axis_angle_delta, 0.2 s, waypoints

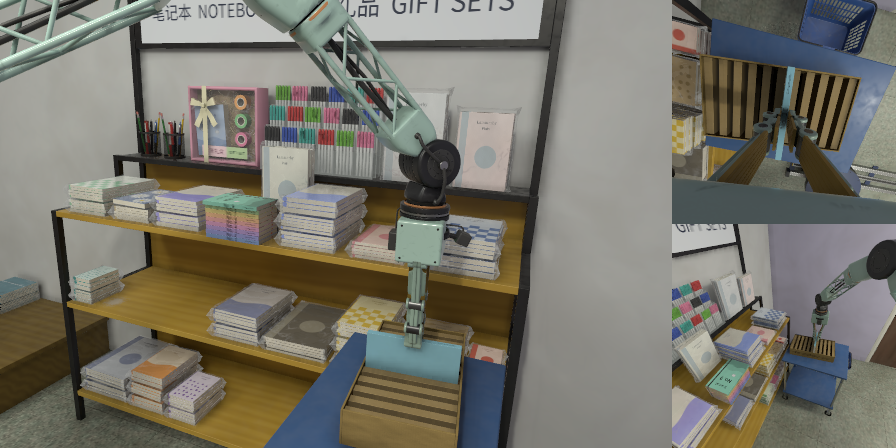R 966 -9 151, 0 0 -100, -58 -82 0, 12. Base. Camera 542 -752 590, 31 91 -26, 95 -31 4

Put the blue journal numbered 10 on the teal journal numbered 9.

position: 0.0 0.0 8.2; rotation: -0.26 -0.96 -0.09 0.3; gripper: 0.0
base: 0.0 0.0 0.0
